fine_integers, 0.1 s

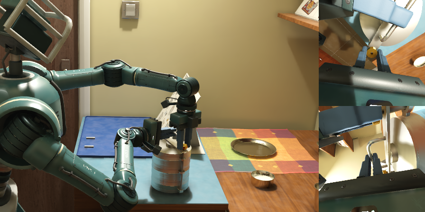R 550 132 214, 91 40 -7, -7 -2 -100, 7. L 569 51 196, 0 0 -100, 88 47 0, 26. Base. Camera 91 -1306 797, 26 92 -31, 97 -26 5
54993,13219,21393,-14315,9522,-8640,704,56917,5070,19622,-16137,-26937,-60,2596,0,0,0

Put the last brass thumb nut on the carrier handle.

55004,13230,21391,-14325,9511,-8631,0,56877,4965,19532,-22722,-21697,-61,9,-16,21,-1
